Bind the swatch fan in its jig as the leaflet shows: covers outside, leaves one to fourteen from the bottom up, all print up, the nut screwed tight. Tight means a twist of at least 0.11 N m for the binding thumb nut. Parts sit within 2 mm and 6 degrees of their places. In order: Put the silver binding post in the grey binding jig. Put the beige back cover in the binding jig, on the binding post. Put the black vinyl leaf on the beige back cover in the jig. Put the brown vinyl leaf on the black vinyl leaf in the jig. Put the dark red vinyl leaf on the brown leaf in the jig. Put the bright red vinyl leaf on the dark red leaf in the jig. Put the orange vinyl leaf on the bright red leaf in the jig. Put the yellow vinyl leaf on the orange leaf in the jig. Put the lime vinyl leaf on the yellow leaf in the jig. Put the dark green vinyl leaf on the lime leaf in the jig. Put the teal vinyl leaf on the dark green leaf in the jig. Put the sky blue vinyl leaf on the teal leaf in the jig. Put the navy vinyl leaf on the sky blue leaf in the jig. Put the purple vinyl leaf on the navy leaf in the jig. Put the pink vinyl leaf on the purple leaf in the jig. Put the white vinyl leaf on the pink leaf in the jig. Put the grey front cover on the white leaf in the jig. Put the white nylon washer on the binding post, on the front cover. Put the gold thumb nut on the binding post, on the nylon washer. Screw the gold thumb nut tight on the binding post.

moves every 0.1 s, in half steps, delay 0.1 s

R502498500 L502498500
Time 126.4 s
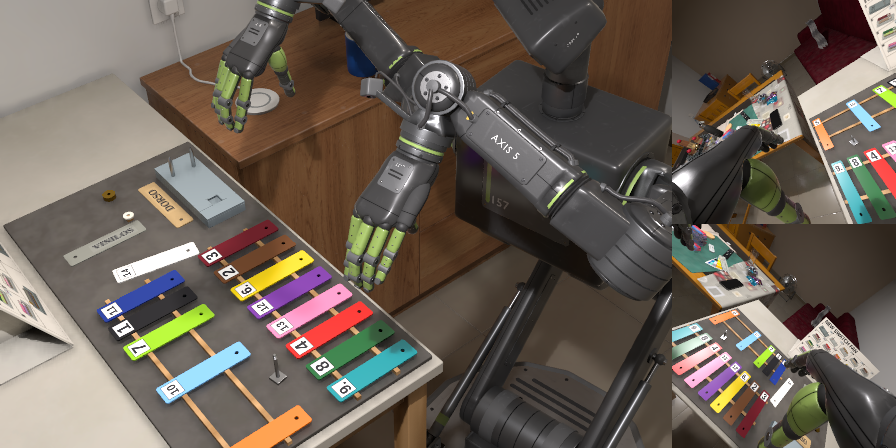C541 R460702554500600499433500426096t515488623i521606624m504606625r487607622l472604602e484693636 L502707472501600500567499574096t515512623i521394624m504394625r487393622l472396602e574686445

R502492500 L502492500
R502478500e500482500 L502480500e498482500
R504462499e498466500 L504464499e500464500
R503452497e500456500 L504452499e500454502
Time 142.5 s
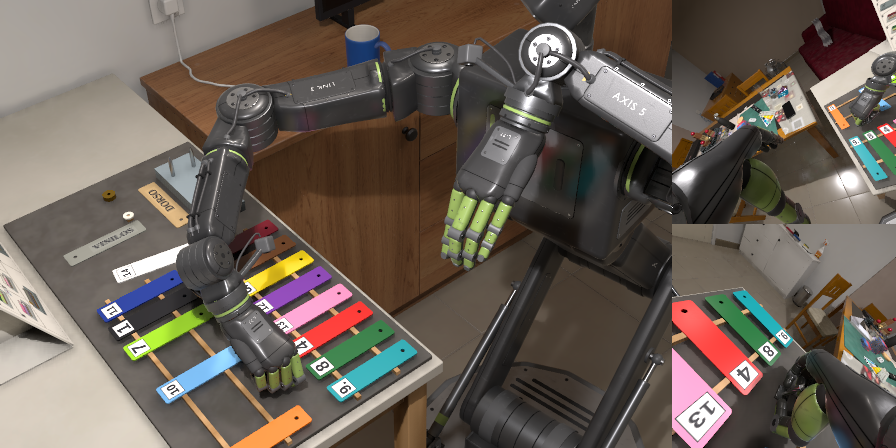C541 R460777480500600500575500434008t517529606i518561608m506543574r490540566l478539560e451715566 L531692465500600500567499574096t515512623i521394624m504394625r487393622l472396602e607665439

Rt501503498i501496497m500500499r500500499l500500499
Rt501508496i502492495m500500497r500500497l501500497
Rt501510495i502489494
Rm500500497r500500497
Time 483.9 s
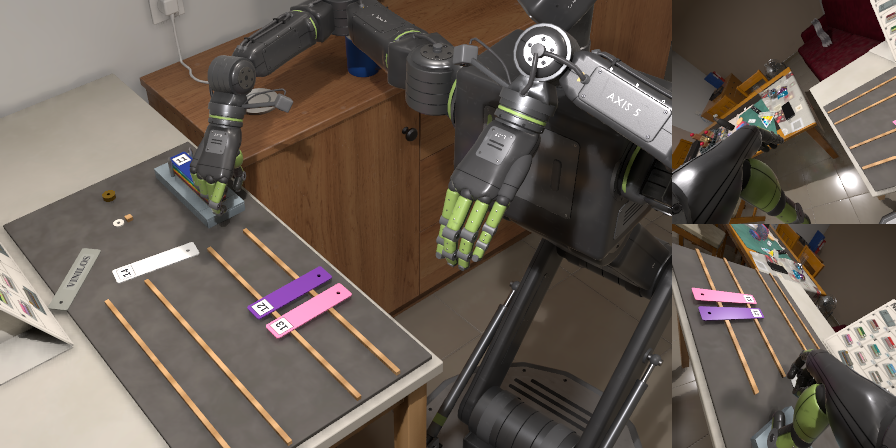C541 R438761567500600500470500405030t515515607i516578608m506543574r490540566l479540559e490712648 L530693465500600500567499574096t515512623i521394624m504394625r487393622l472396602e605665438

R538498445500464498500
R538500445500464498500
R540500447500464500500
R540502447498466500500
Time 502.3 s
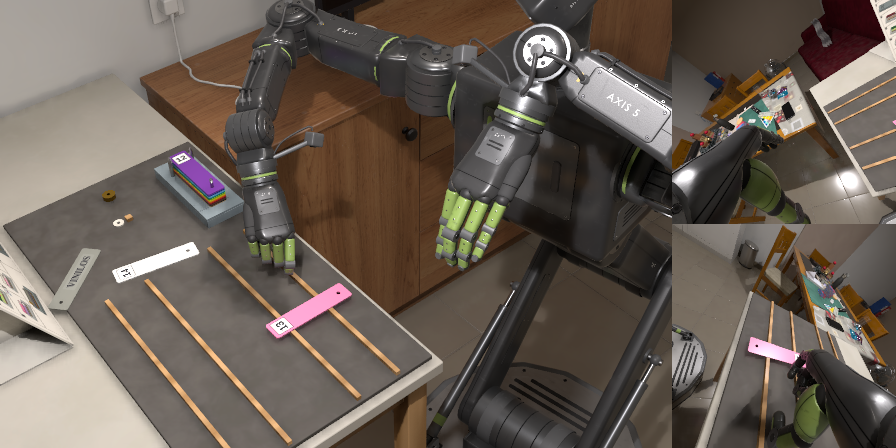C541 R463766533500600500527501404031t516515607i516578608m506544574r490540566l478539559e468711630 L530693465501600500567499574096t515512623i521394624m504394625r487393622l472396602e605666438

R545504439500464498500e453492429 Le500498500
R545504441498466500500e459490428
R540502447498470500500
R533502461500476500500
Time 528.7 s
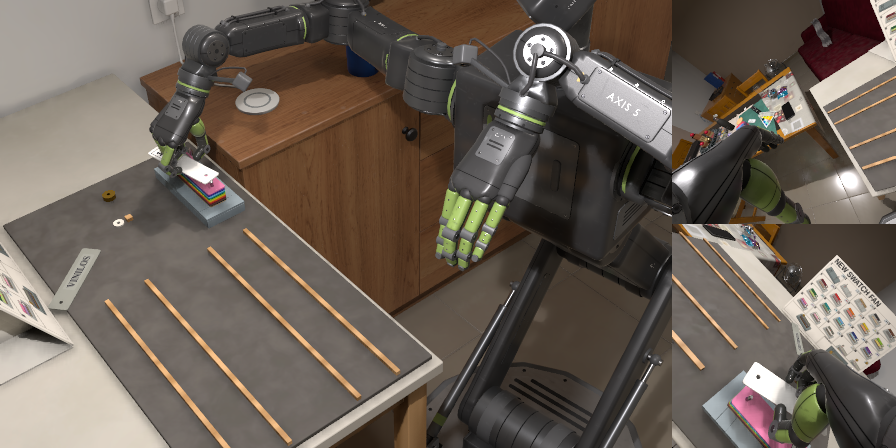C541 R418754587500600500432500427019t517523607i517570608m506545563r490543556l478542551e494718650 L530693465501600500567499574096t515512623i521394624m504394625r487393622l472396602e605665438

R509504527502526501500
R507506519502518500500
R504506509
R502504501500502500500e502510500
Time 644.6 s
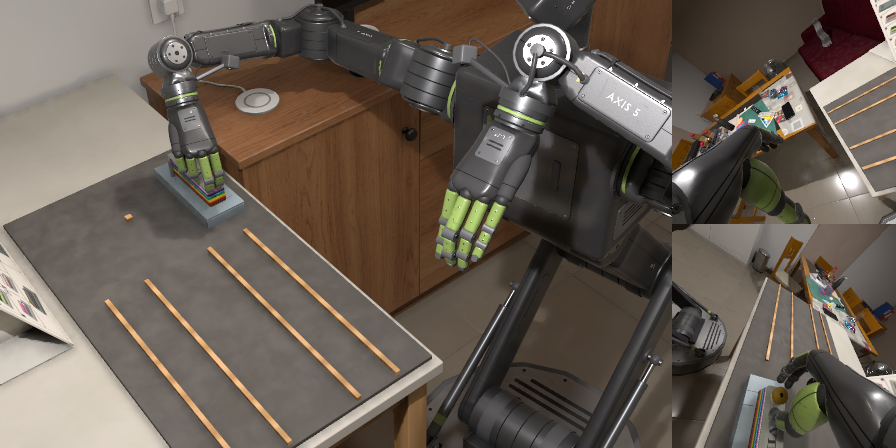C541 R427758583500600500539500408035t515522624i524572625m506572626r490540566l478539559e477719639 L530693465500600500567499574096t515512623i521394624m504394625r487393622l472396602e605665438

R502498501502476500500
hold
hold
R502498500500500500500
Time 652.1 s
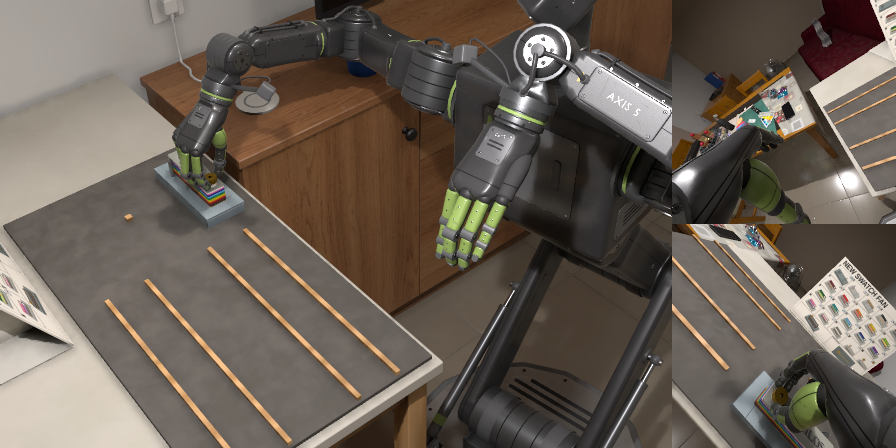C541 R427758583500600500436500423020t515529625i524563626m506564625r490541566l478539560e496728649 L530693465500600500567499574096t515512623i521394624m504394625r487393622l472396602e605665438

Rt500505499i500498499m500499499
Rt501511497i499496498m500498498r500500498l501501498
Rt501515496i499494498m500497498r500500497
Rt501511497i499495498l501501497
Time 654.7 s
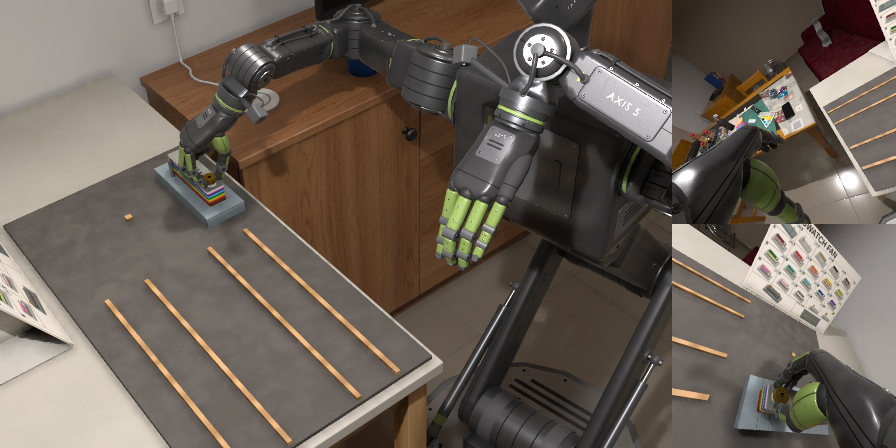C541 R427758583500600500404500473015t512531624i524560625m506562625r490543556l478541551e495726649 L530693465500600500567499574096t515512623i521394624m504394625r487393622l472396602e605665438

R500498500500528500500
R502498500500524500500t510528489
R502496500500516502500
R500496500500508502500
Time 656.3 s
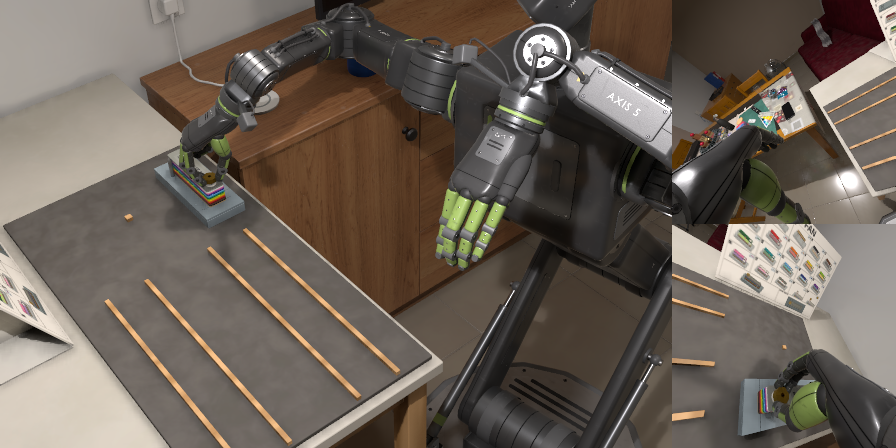C541 R427758583500600500400500490015t515531624i524560625m506562625r490543556l478541551e493725648 L530693465500600500567499574096t515512623i521394624m504394625r487393622l472396602e605665438

Rt503507498i499496499m500496499
Rt500499500i500501500m500501500
Rt500497500i499503500m500503500
Rt500496500i500505500m500505500
Rt501491500i500512500m500511500r500498504l500499504
Rt501491500i500511499m500507500r500499504l500499503
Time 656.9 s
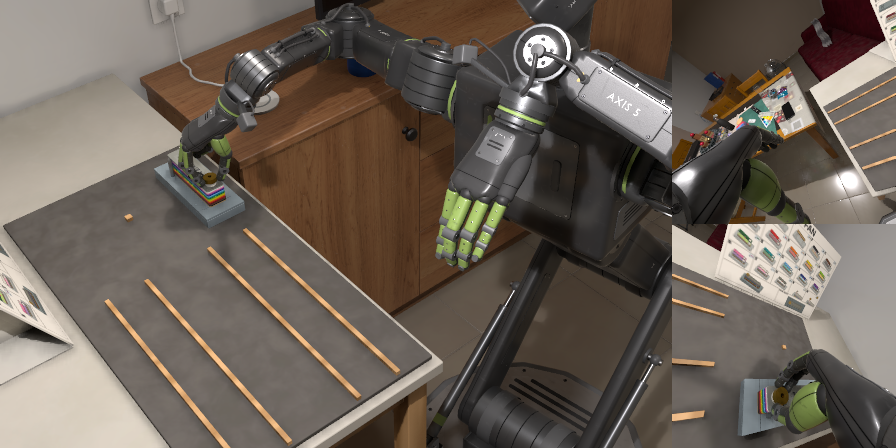C541 R427758583500600500400500491023t514527624i524564626m506566625r490543556l478541551e493725648 L530693465500600500567499574096t515512623i521394624m504394625r487393622l472396602e605665438

Rt501495500i499506500r500498507l501498506
Rt501499500l500500503
Rt500501500r500500504l500500503
Rt500501500i500499500r500500502l500500502
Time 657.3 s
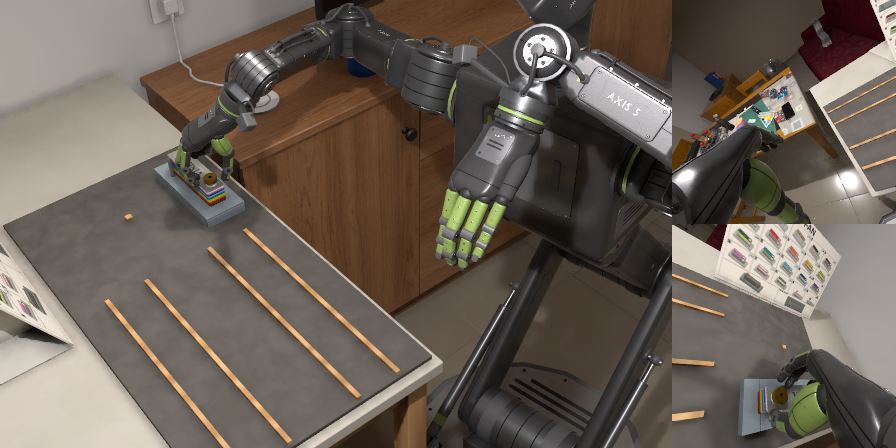C541 R427758583500600500400500491037t515520624i523573626m506572625r490541562l478540556e493725648 L530693465500600500567499574096t515512623i521394624m504394625r487393622l472396602e605665438

Rr500500502
hold
Rr500500502l501500501
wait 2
R501490498t500493500i500507500m500507500l500499501
R501482498
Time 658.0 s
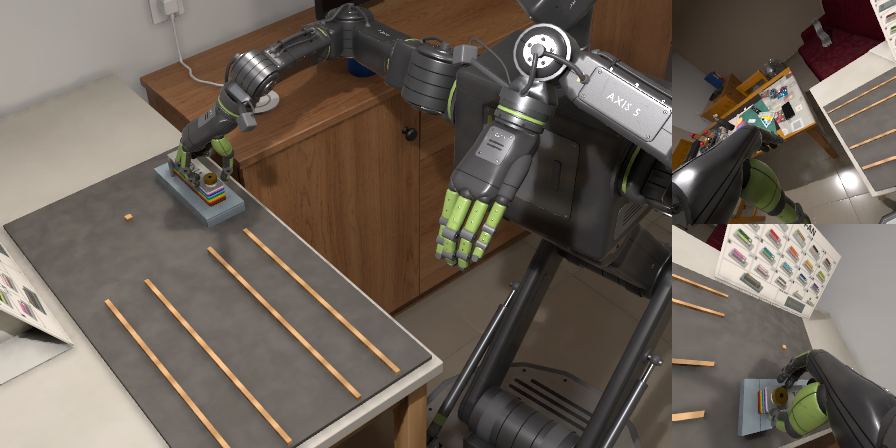C541 R427758583500600500400500491036t515521624i523572626m506572625r490541566l479540559e493725648 L530693465500600500567499574096t515512623i521394624m504394625r487393622l472396602e605665438

R502470500
R504460501
R509448504
R515438509e493502496
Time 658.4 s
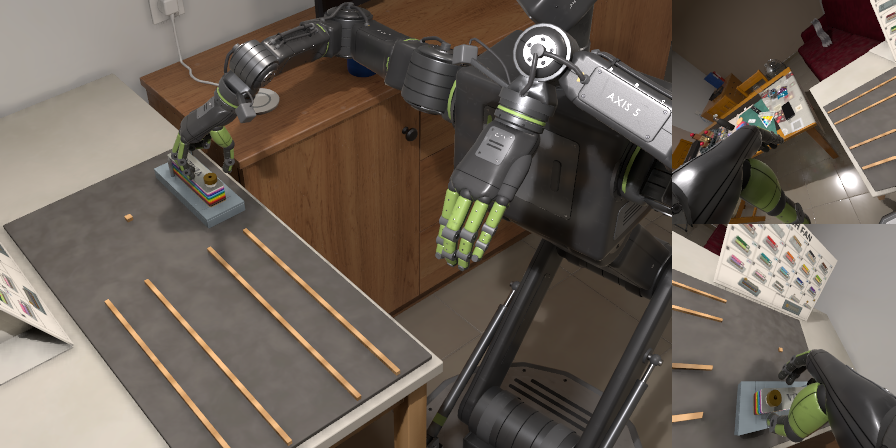C541 R427752583500600500400500491049t515515624i524579626m506579625r490541566l479539560e492725648 L530693465500600500567499574096t515512623i521394624m504394625r487393622l472396602e605665438

R520428514e490504492
R524424515e488500493
R524426515e486494493
R522432515e486484493
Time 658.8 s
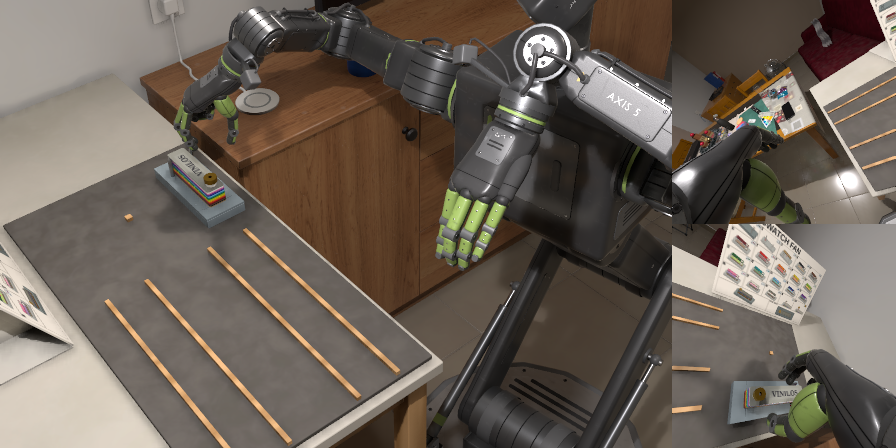C541 R432736587499600500400499491050t515514624i524579626m506579625r490541566l479539560e489725646 L530693465500600500567499574096t515512623i521394624m504394625r487393622l472396602e605665438

R517448512e491484498
R512468505e493488498
R507484502e498490499
hold
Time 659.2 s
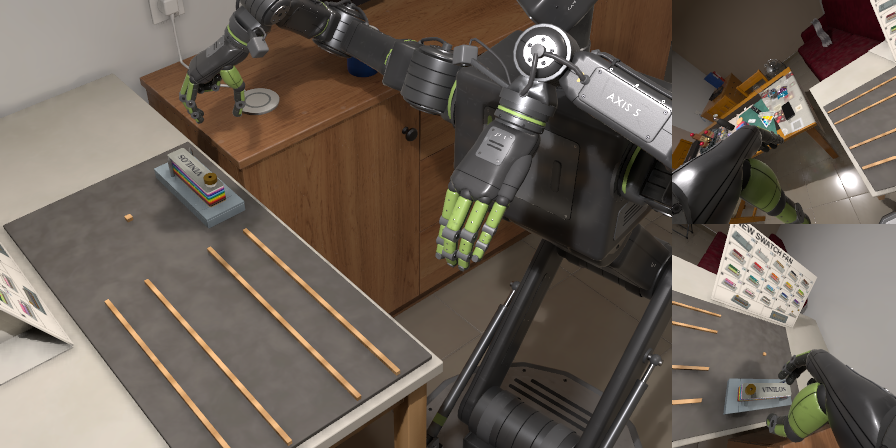C541 R435726589500600500400500491050t515514624i524579626m506579625r490541566l479539560e488722646 L530693465500600500567499574096t515512623i521394624m504394625r487393622l472396602e605665438

R501498498
hold
hold
hold
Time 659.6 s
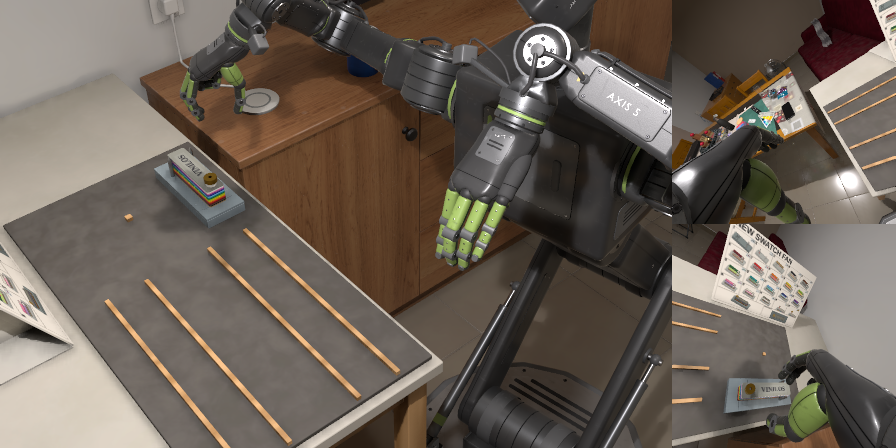C541 R435726589500600500400500491050t515514624i524579626m506579625r490541566l479539560e488722646 L530693465500600500567499574096t515512623i521394624m504394625r487393622l472396602e605665438

hold
hold
hold
hold
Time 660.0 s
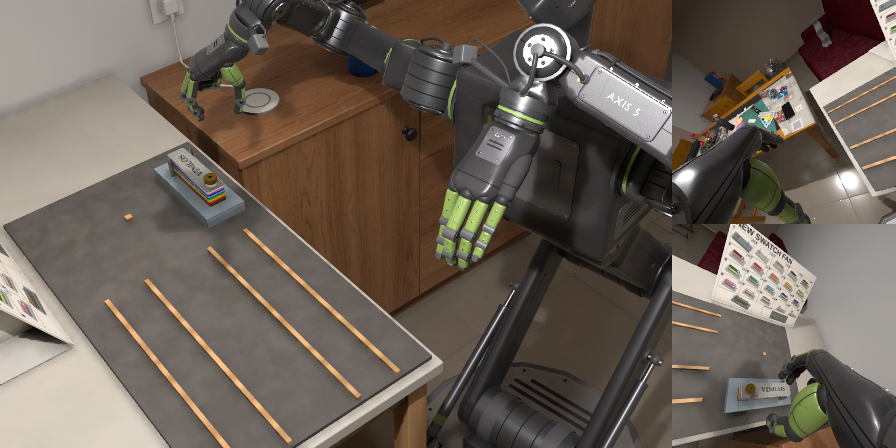C541 R435726589500600500400500491050t515514624i524579626m506579625r490541566l479539560e488722646 L530693465500600500567499574096t515512623i521394624m504394625r487393622l472396602e605665438

hold
hold
hold
hold
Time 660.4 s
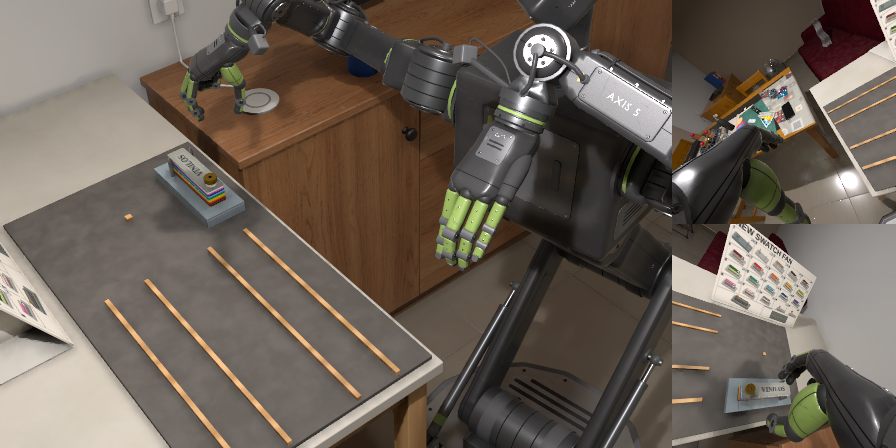C541 R435726589500600500400500491050t515514624i524579626m506579625r490541566l479539560e488722646 L530693465500600500567499574096t515512623i521394624m504394625r487393622l472396602e605665438

done
